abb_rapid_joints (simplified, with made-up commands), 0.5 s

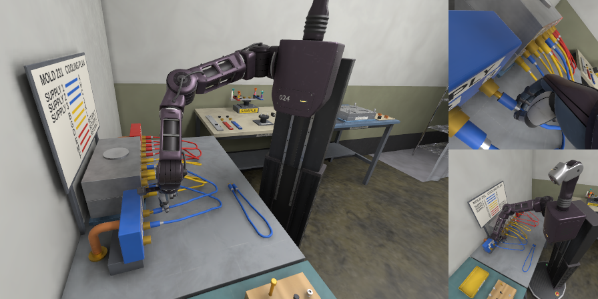R joints 77 27 -129 68 -91 74 -11, 464 -247 76, 4 10 -99, -54 -84 -11, 2, tips 11 29 104, 21 44 105, 6 44 105, -9 36 47, -18 35 42. Torso joints 841. Base. Camera 821 199 572, -75 -49 -44, -57 82 7
MoveAbsJ [76.9,26.7,-129.1,68.2,-90.9,74.5,-10.9], v10, fine, tool0;
g_MoveTo 2.3;
Set_thumb [11.4,29.4,104.1];
Set_index [21.4,44.3,105.5];
Set_middle [6.4,44.2,104.9];
Set_ring [-8.6,36.2,47.0];
Set_little [-18.4,35.3,42.4];
Set_torso [841.0];
Set_base [0.0,0.0,0.0];

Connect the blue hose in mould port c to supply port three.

MoveAbsJ [74.6,24.1,-126.2,57.2,-85.8,76.9,-14.0], v100, fine, tool0;
g_MoveTo 0.0;
Set_thumb [15.8,53.2,94.1];
Set_index [17.0,32.2,99.6];
Set_middle [4.5,32.9,98.8];
Set_ring [-9.1,35.7,46.6];
Set_little [-18.1,35.3,42.4];
